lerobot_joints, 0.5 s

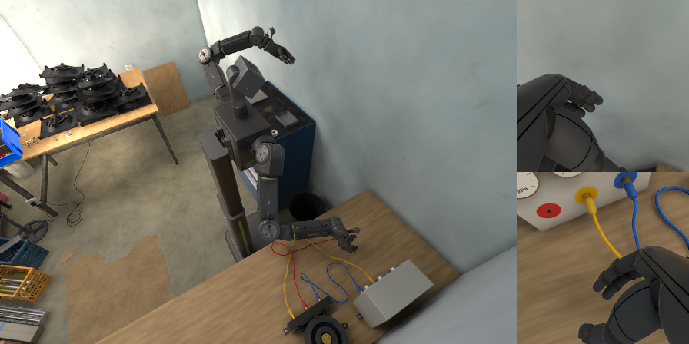R joints -34 32 36 101 33 -60 129, 310 -573 137, 78 8 -61, -44 -62 -64, 35, tips 13 16 104, 20 63 106, 6 63 106, -8 34 55, -18 33 50. L joints -1 111 35 117 118 -58 97, 443 226 671, 20 -82 -54, -83 -43 36, 81, tips 13 10 103, 18 -89 104, 3 -89 105, -11 -90 102, -24 -88 86. Torso joints 921. Base. Camera -248 -828 1296, 25 59 -77, 88 -47 -8
{"right_j1.pos": -34.1, "right_j2.pos": 31.9, "right_j3.pos": 35.9, "right_j4.pos": 101.5, "right_j5.pos": 33.0, "right_j6.pos": -60.0, "right_j7.pos": 129.2, "right_grip.pos": 43, "right_thumb_x.pos": 12.7, "right_thumb_y.pos": 15.6, "right_thumb_z.pos": 104.5, "right_index_x.pos": 20.3, "right_index_y.pos": 63.2, "right_index_z.pos": 105.6, "right_middle_x.pos": 5.9, "right_middle_y.pos": 63.0, "right_middle_z.pos": 105.6, "right_ring_x.pos": -8.4, "right_ring_y.pos": 34.0, "right_ring_z.pos": 55.4, "right_little_x.pos": -18.1, "right_little_y.pos": 32.8, "right_little_z.pos": 50.0, "left_j1.pos": -0.8, "left_j2.pos": 111.4, "left_j3.pos": 34.9, "left_j4.pos": 117.2, "left_j5.pos": 118.1, "left_j6.pos": -57.8, "left_j7.pos": 97.1, "left_grip.pos": 100, "left_thumb_x.pos": 12.7, "left_thumb_y.pos": 10.3, "left_thumb_z.pos": 103.3, "left_index_x.pos": 17.8, "left_index_y.pos": -89.0, "left_index_z.pos": 104.3, "left_middle_x.pos": 3.3, "left_middle_y.pos": -89.5, "left_middle_z.pos": 105.3, "left_ring_x.pos": -10.6, "left_ring_y.pos": -90.1, "left_ring_z.pos": 102.1, "left_little_x.pos": -23.6, "left_little_y.pos": -87.9, "left_little_z.pos": 85.7, "t1.pos": 921.0, "forward.pos": 0.0, "left.pos": 0.0, "turn_left.pos": 0.0}

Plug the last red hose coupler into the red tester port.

{"right_j1.pos": -34.1, "right_j2.pos": 31.9, "right_j3.pos": 35.9, "right_j4.pos": 101.5, "right_j5.pos": 33.0, "right_j6.pos": -60.0, "right_j7.pos": 129.2, "right_grip.pos": 43, "right_thumb_x.pos": 12.6, "right_thumb_y.pos": 15.8, "right_thumb_z.pos": 104.5, "right_index_x.pos": 20.3, "right_index_y.pos": 63.2, "right_index_z.pos": 105.6, "right_middle_x.pos": 5.8, "right_middle_y.pos": 62.3, "right_middle_z.pos": 105.6, "right_ring_x.pos": -8.4, "right_ring_y.pos": 34.0, "right_ring_z.pos": 55.6, "right_little_x.pos": -17.6, "right_little_y.pos": 33.1, "right_little_z.pos": 49.3, "left_j1.pos": -0.8, "left_j2.pos": 111.4, "left_j3.pos": 34.9, "left_j4.pos": 117.2, "left_j5.pos": 118.1, "left_j6.pos": -57.8, "left_j7.pos": 97.1, "left_grip.pos": 100, "left_thumb_x.pos": 12.6, "left_thumb_y.pos": 10.3, "left_thumb_z.pos": 103.3, "left_index_x.pos": 17.8, "left_index_y.pos": -89.0, "left_index_z.pos": 104.3, "left_middle_x.pos": 3.3, "left_middle_y.pos": -89.5, "left_middle_z.pos": 105.3, "left_ring_x.pos": -10.6, "left_ring_y.pos": -90.1, "left_ring_z.pos": 102.1, "left_little_x.pos": -23.6, "left_little_y.pos": -87.9, "left_little_z.pos": 85.7, "t1.pos": 921.0, "forward.pos": -1.8, "left.pos": -7.2, "turn_left.pos": 9.1}
